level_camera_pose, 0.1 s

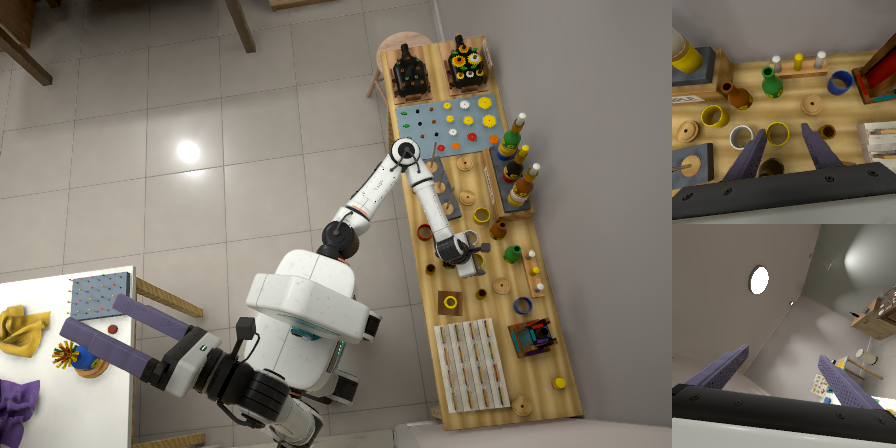R -404 671 114, -87 -24 42, -6 91 41, 128. L 297 1601 423, 45 89 8, 18 0 -98, 64. Base. Camera 1694, -10 94 33, 99 10 0
R399668278413476542494591541128 L574900356545589508518500402064 B500500500

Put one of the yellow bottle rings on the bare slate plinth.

L575907360545589510523500403064
